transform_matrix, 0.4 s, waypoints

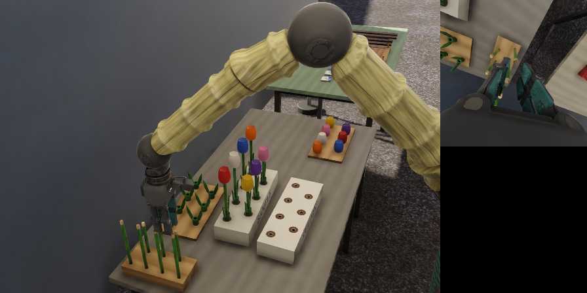R 786 -332 245, 0 0 -100, 31 95 0, 25. Base. Camera 619 574 1043, 1 -85 -53, -100 3 -5
matrix: -0.951 0.309 0.004 0.786 0.309 0.951 0.001 -0.332 -0.003 0.002 -1.000 0.245; gripper: 0.025
base: 0.000 0.000 0.000

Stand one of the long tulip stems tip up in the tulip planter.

matrix: -0.951 0.309 0.003 0.785 0.309 0.951 0.002 -0.332 -0.002 0.002 -1.000 0.173
